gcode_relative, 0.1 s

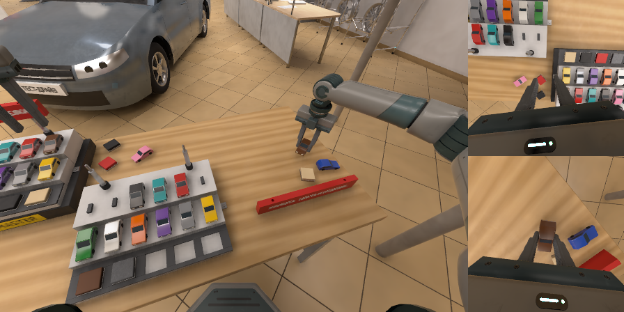R 675 -294 53, 0 0 -100, -60 -80 0, 37. L 505 522 304, 0 0 -100, -46 89 0, 42. Base. Head 0 48. Camera 134 0 595, 67 0 -75, 0 -100 0

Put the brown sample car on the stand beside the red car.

T1 G91 G1 X-10.7 Y24.4 Z11.4 A-0.1 B0.1 C3.4 S0.0
